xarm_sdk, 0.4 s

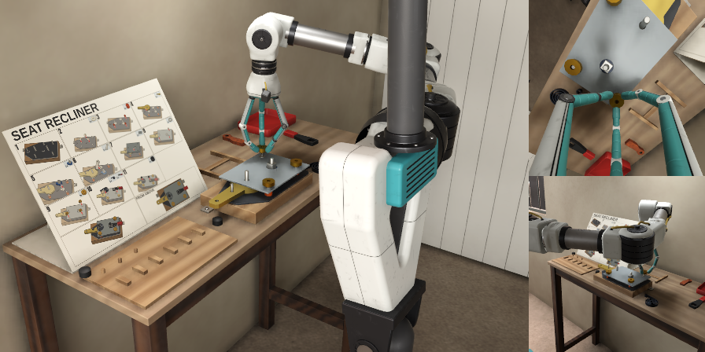R 532 -380 81, 3 -2 -100, 99 16 3, 22, tips 0 -15 198, 12 9 197, -20 10 200. Base. Camera -307 791 708, 52 -73 -44, -81 -58 1
arm.set_servo_cartesian([532.5, -380.4, 80.7, 178.5, 1.7, 99.4])
arm.set_gripper_position(106)
arm.move_thumb(0.0, -14.9, 198.0)
arm.move_index(11.9, 8.8, 197.4)
arm.move_middle(-19.7, 9.9, 199.5)
base.move(0.0, 0.0, 0.0)

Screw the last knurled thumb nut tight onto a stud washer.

arm.set_servo_cartesian([532.1, -380.1, 73.4, 178.4, 1.7, 99.4])
arm.set_gripper_position(32)
arm.move_thumb(-1.0, -8.6, 195.6)
arm.move_index(-5.1, 6.1, 191.4)
arm.move_middle(8.1, -1.6, 188.5)
base.move(0.0, 0.1, 0.0)
